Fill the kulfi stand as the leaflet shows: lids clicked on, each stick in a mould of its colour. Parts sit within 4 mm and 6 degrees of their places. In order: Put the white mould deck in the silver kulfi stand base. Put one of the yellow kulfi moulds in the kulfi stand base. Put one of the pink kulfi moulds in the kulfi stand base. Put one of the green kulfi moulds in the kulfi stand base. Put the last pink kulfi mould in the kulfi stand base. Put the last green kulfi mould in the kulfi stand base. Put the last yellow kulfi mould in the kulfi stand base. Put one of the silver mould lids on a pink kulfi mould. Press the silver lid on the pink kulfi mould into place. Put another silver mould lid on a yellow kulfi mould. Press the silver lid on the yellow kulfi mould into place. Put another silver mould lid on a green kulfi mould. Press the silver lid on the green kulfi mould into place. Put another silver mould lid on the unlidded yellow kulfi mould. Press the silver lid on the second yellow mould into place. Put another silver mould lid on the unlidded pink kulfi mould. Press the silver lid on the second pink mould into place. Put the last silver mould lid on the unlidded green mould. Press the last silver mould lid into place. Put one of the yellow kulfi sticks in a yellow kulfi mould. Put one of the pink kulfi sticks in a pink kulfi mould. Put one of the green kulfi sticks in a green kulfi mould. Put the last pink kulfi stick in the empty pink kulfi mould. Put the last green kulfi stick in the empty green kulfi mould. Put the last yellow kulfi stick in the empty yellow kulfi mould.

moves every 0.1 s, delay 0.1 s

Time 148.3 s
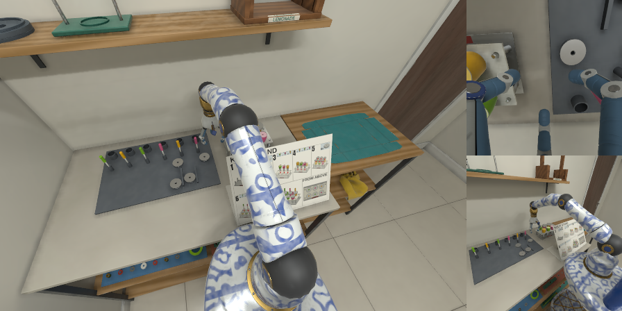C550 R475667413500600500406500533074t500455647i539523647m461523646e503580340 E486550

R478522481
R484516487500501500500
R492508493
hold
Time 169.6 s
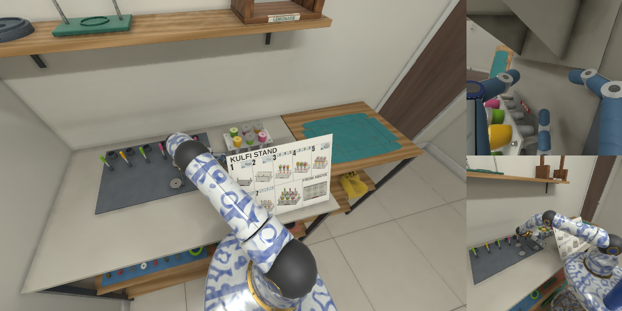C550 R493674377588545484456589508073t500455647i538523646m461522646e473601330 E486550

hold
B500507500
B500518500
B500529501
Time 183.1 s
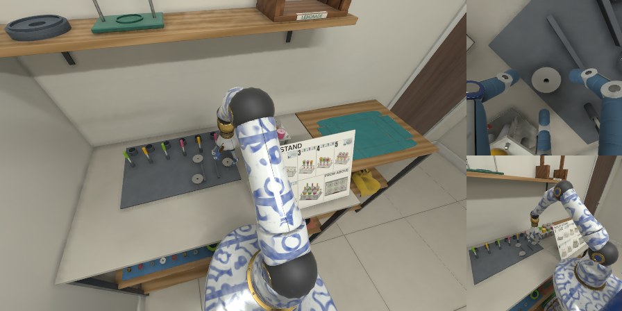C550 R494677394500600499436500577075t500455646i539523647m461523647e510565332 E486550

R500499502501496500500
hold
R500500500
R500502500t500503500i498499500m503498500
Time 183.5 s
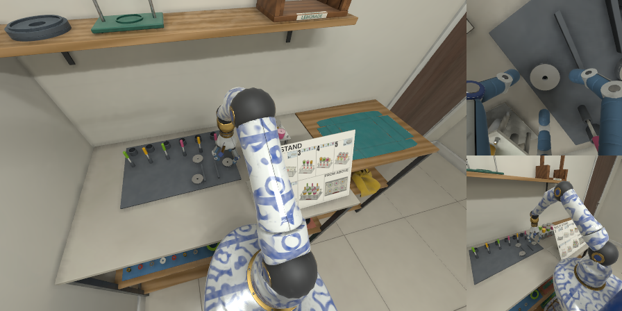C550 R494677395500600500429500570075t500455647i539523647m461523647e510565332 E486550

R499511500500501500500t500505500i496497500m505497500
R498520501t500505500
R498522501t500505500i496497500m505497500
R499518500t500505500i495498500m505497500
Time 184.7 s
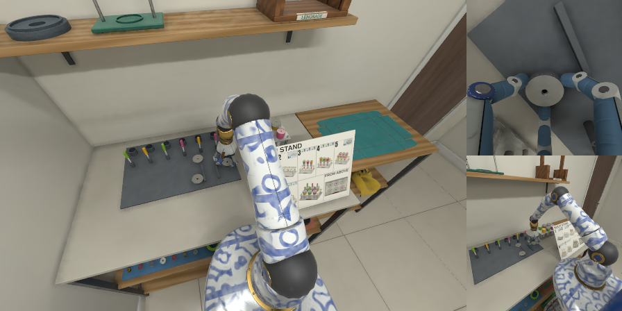C550 R493687395500600500429500571050t500468647i529517647m472517647e509571336 E486550

R501498500t500510497i488493496m512493496
R502488501t500509497m511493496
R504477502501500500500
R513469508502500499500
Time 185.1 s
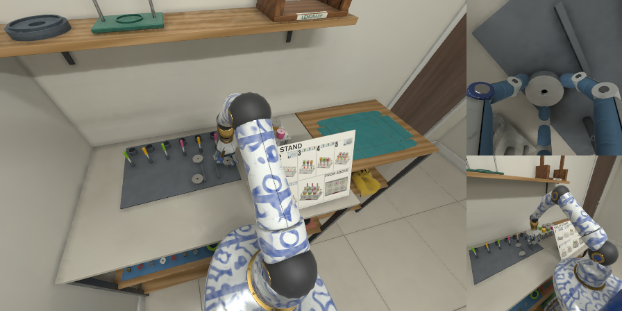C550 R494684395500600500429500571048t500468646i528516646m473516647e509570335 E486550

R522466515503501499500
R529466519504501499500
R532468521504501499500
R532468522504501499500
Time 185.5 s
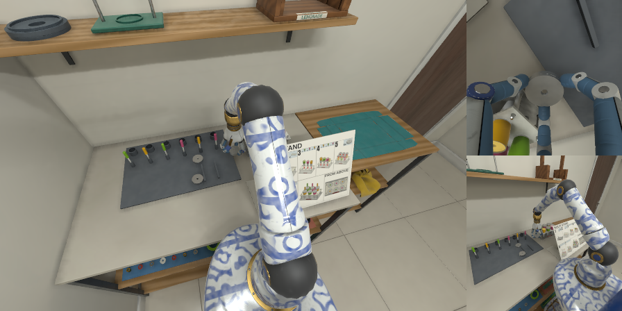C550 R504669402501600505430497571048t500469646i528516646m473516647e514563332 E486550

R533468522504500498500
R534468522504500498500
R532469521504501499500
R530471520504501499500
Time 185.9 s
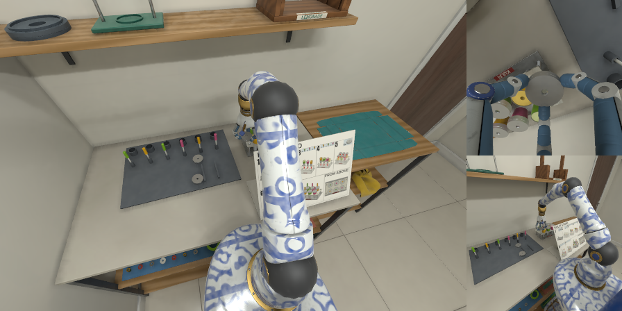C550 R518655412503599511430494571048t500469646i528516646m473516647e521560331 E486550

R527475518503501499500
R521480514
R515486510
R508492506
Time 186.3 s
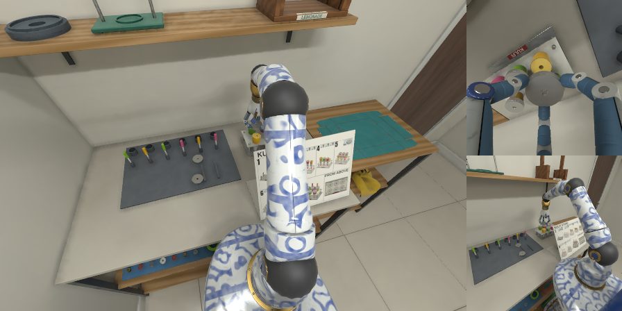C550 R529645419504599514431492572048t500469646i528516646m473516647e526561331 E486550

hold
hold
hold
R499510496
R498520494501500499500
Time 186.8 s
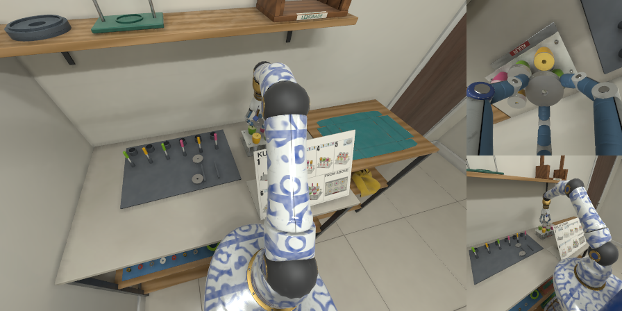C550 R530644420504599514431492572048t500469646i528516646m473516647e527561332 E486550

R498527495
R499530498500500500500
R500527500
R501521500e496508506
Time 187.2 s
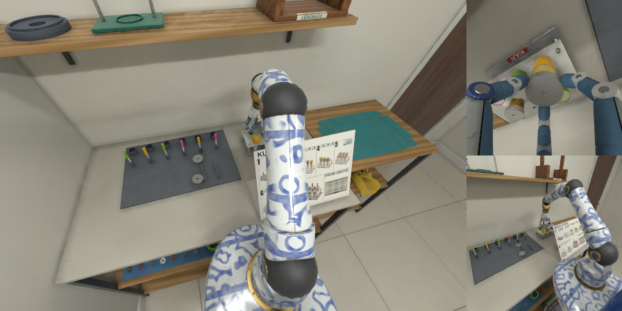C550 R529655418505599515431493572048t500469646i528516646m473516647e526563333 E486550

R500514499
R499509500
R502504503499500500500
R502501506498500501500
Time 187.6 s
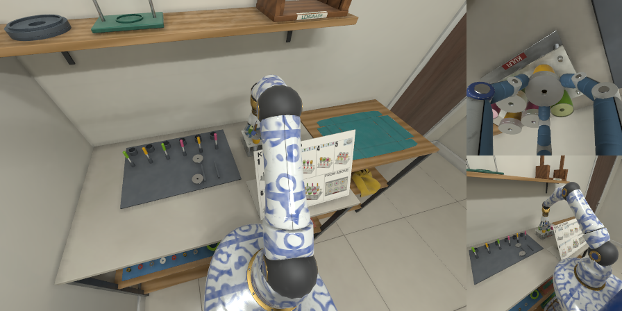C550 R529662418505599515431493572048t500469646i528516646m473516647e525565335 E486550

R501502506495500501500
R501503504493500502500
R501504503492500503500
R501503502492500503500
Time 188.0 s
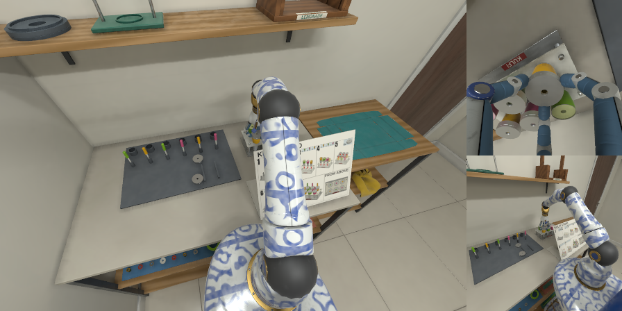C550 R530663420503600508431496572048t500468646i528516646m473516647e526571339 E486550

R500503500495500501500
R499502498498500500500
hold
hold
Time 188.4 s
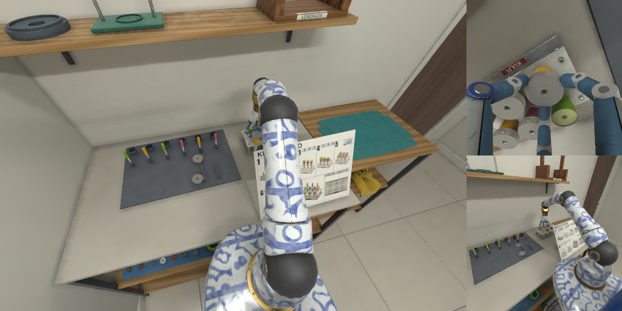C550 R530664420501600500431501573048t500468646i528516646m473516647e528576342 E486550

hold
R500500500t500504499i494497498m506497498
R500501500t500501500i499500500m501500500
R500500500t500499500i501500500m499500500
R500499500t500498500i501501500m499501500
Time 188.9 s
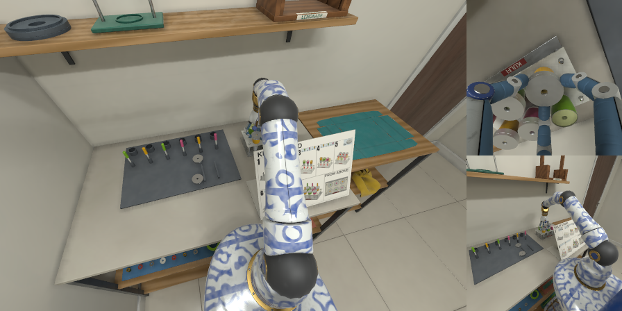C550 R530664420501600500431501573049t500468646i528517646m472516647e527576343 E486550

R500498500t500498500i502501500m498501500
R500495500t500497500i502501500m498501500
R500489500500500501500i502501500m497501500
R499485501m498501500
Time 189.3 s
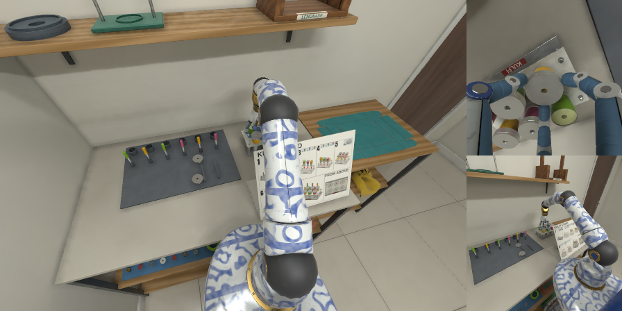C550 R530663420501600500431501573054t500465647i531518647m470517647e527575342 E486550

R499489501t500499500
hold
hold
hold
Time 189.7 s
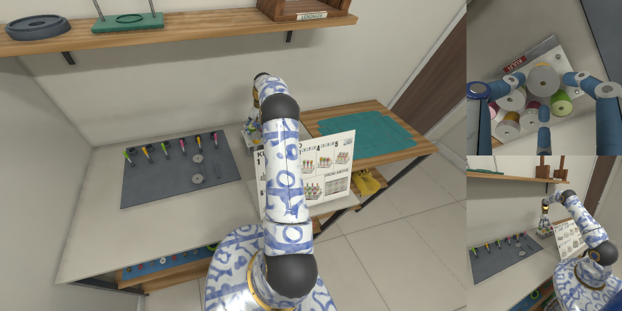C550 R530659420500600500431500573057t500463647i532518647m468518647e528574342 E486550

Rt500505500i496497500m505497500
R501499500
Rt500505500i496497500m505497500
R500500499t500505500i495498500m505497500
R500501499t500505500i495498500m505497500
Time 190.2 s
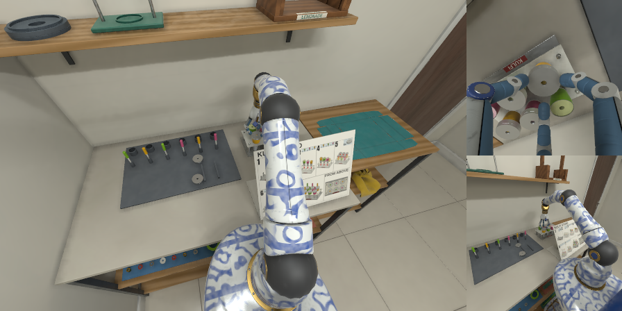C550 R530659420500600500431500573047t500469647i528516647m473515647e528574342 E486550

R500501500t500505500i495498500m505497500
R500501500t500505500i496497500m505497500
R500502500t500505500i496497500m505497500
R500503500t500505500i496497500m505497500
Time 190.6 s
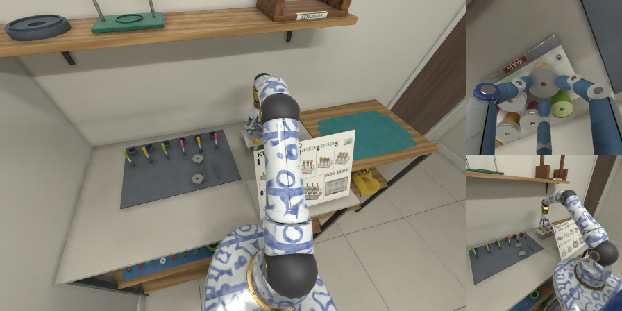C550 R530660420500600500431500573034t500475647i522513647m479512647e528574342 E486550

R500504500t500505500i495498500m505497500
R500505500t500505500i495498500m505497500
R500507500t500505500i495498500m505497500
R500510499t500505500i495497500m505497500
